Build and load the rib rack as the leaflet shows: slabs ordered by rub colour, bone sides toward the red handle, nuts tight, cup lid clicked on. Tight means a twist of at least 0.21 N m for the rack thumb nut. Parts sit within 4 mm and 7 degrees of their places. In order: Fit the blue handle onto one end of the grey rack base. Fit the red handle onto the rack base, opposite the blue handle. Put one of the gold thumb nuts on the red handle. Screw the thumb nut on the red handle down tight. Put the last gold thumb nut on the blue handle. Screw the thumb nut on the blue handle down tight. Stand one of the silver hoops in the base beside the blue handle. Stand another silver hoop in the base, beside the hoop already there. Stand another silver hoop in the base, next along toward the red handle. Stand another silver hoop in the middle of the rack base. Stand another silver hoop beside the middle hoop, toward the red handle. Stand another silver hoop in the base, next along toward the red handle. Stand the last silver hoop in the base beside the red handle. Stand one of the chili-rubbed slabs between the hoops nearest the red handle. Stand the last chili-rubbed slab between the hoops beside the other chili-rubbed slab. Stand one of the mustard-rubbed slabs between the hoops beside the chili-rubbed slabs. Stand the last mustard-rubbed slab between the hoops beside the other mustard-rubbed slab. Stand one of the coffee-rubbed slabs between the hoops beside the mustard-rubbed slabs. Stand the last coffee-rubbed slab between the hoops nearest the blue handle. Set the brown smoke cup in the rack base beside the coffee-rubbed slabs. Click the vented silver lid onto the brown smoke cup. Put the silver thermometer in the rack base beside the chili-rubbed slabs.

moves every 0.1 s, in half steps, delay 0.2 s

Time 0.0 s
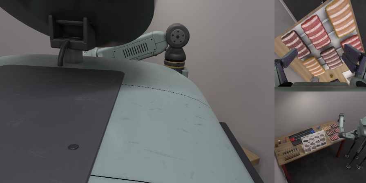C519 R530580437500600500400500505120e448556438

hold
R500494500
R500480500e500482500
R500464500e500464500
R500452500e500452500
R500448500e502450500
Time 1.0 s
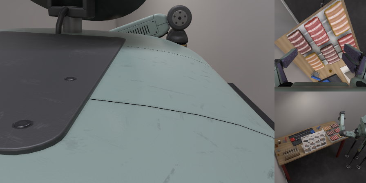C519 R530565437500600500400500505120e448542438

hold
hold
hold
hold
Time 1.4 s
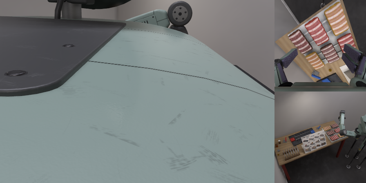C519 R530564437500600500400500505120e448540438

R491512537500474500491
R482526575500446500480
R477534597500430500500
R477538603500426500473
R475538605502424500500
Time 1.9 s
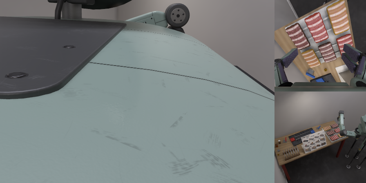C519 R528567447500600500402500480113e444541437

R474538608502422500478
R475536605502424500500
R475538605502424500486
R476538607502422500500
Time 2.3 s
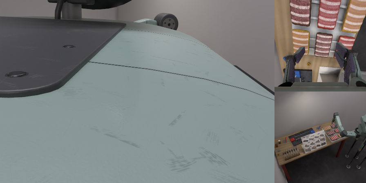C519 R522575469500600499427499432079e443542437

R476538607502422500482
R476538609502422501500
R476538609502422501484
R476538609502422500500
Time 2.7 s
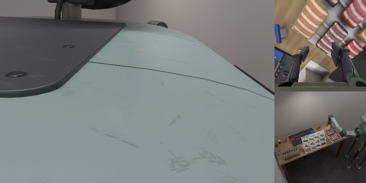C519 R517583491500600499474499403058e448544440

R477538605504424499484
R477536597502430501500
R482530583502440501500
R491518552502462501500
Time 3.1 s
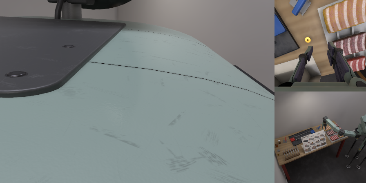C519 R511592516500600499535499406038e459549445

R497506519
hold
hold
R502500500502500500500
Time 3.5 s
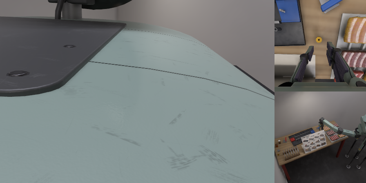C519 R510594522500600499550499413038e465551446

hold
Re501490498
Re504476493
Re510466491
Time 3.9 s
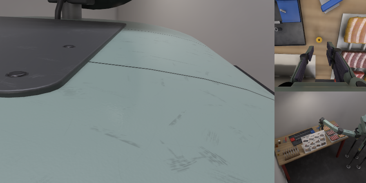C519 R510594522500600500550500413038e464550446

Re514462488
Re515464488
Re515466488
Re517468487
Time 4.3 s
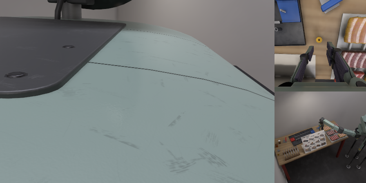C519 R510595522500600500550500413038e467542444

Re522468488
Re522472490
Re524472488
R500500500
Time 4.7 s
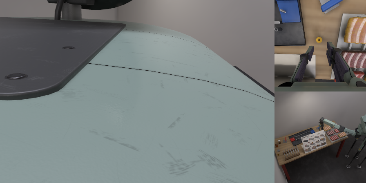C519 R510595522500600500550500413038e471536441

hold
hold
hold
B500501499
B501503497
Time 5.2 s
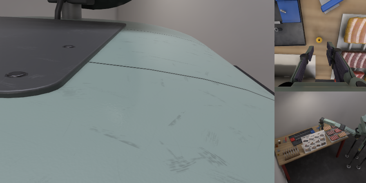C519 R510594522500600500550500413038e473534440

B501507494
B502510491
B503512488
B503514486
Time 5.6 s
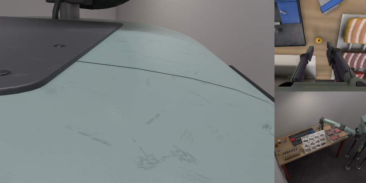C519 R511595522500600500549500413038e472534441

B503517484
B504521481
B505523479
B506525477
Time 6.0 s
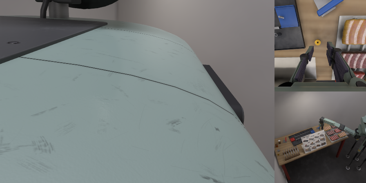C519 R514594522500600500544500410038e472534442

B506527474
B507530472
B507532470
B508533469
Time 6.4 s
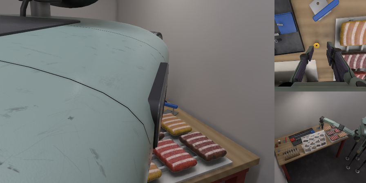C519 R519594522500600500538500407038e471534446

B508536466
B508537466
B509539463
B510541462
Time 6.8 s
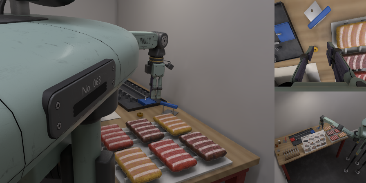C519 R526595521500600500528500404038e470534450

B510542460
B510543460
B510544459
B511545458
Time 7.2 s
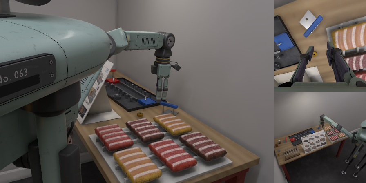C519 R534594518500600500516500401038e469534455

B511545457
B511546456
B511547456
B511547456
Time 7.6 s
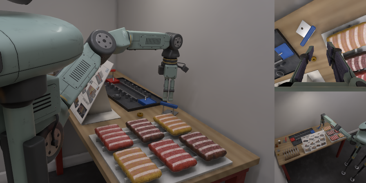C519 R541595516500600500504500400038e469534460

B512547455
B511545457
B511545458
B511546457
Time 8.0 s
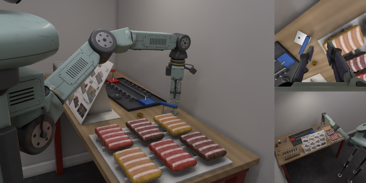C519 R549595511500600500490500400038e470534466

B511545458
B510544458
B510543459
B510542461
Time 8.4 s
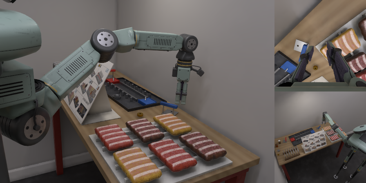C519 R555595507500600500479500402038e472534471

B509541463
B509540463
B508537465
B508535467
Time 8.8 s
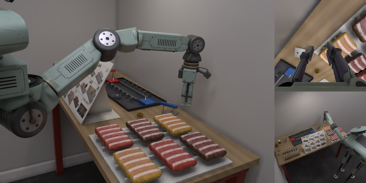C519 R560595502500600500468500405038e473534475

B508534468
B508532470
B507530472
B506528474
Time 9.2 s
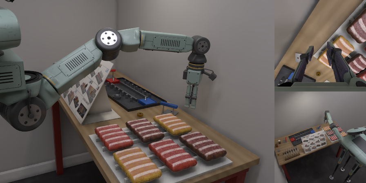C519 R564594497500600500459500409038e475534479

B505525476
B505522478
B504520481
B504517485
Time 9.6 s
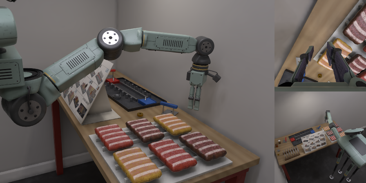C519 R567594492500600500452500412038e477534481

B503515487
B503512489
B502509491
B501506494
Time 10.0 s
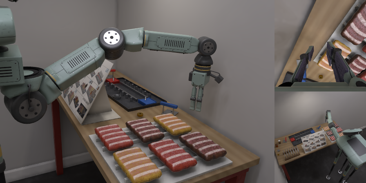C519 R568594491500600500449500414038e478534483

B500504496
hold
hold
hold
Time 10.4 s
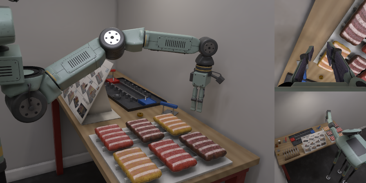C519 R568594490500600500448500414038e478534483

R500500502
R486504523
R469512550500498500500
R455516571
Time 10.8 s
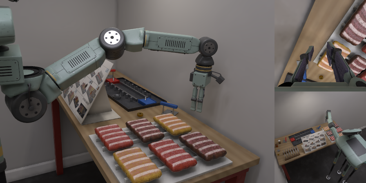C519 R568595491500600500448500414038e477534484

R451516578
R450516580500498500500
R447518584
R445518585500498500500
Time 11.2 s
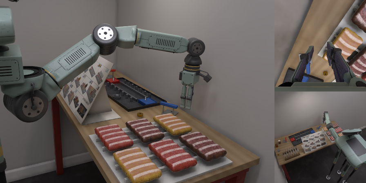C519 R556599510500600500450500414038e468531494

R448518582500498500500
R454516575
R462514560500498502500
R478508536
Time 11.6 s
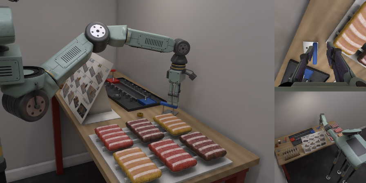C519 R547602524500600500450500413038e459532502

R492502514500498500500
R500500500
hold
R500502500500502500500
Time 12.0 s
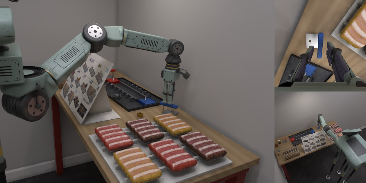C519 R544603529500600500452500413038e457532504

R500514500500506500500
R500530500500510500500
R500538500500508500500
R500536500500504500462
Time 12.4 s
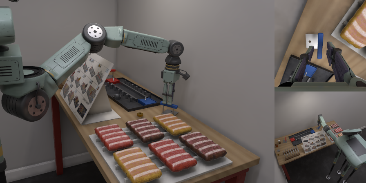C519 R544606529500600500448500415038e457533505

R500522500
hold
hold
hold
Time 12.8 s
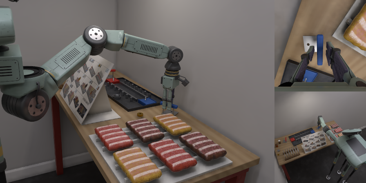C519 R544611529500600500447500415023e458535506

hold
hold
hold
hold
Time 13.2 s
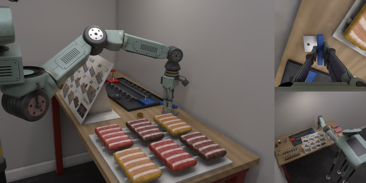C519 R544611529500600500447500415015e458535506

hold
hold
hold
R497470503500482500500e493498502
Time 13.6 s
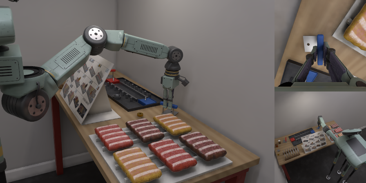C519 R544611529500600500447500415015e458535506

R491440510500462500500e486496507
R478432529500442500500e477504519
R465444547500430500500e467516533
R452466564500424500500e460526541
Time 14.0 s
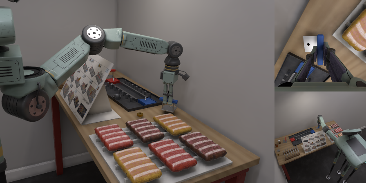C519 R542601532500600500469500405015e455535508

R445478577500422500500e458534543
R439486583500420500500e458540543
R440492582500424500500e462530534
R453510562500444500500
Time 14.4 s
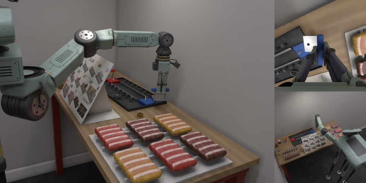C519 R531596547500600500525500403015e446542517

R472524538500468500500
R487522517500484502500
R497508505
R500500500502500500500
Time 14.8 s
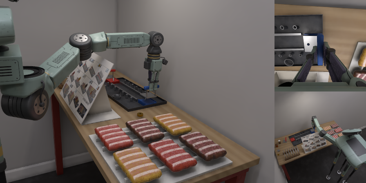C519 R523599557500600499552499415015e441545520

R500498498
hold
hold
hold
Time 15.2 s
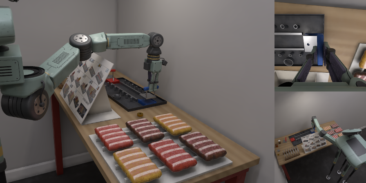C519 R524599556500600500553500415015e441545520

R500502500
R499506498
R499510498
R499510498
R500510500
R500510500
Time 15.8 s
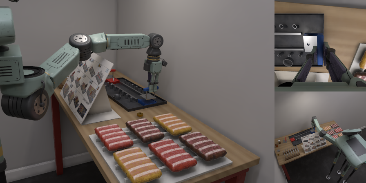C519 R523601556500600500552500415015e440545521

R500510500
R500510500
R500510500
R500510500
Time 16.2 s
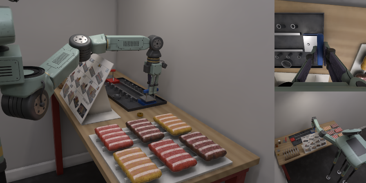C519 R524604556500600500552500415015e440546521

R500510500
R498510500
R498510500
R500506500
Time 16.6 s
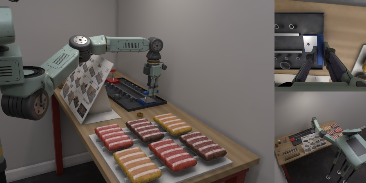C519 R523606556500600500552500415015e440547522

hold
hold
R500500500
hold
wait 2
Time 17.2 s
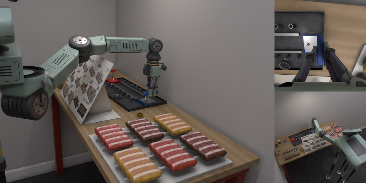C519 R523606556500600500553500415015e440547522

R500502500500500500521
hold
hold
hold
hold
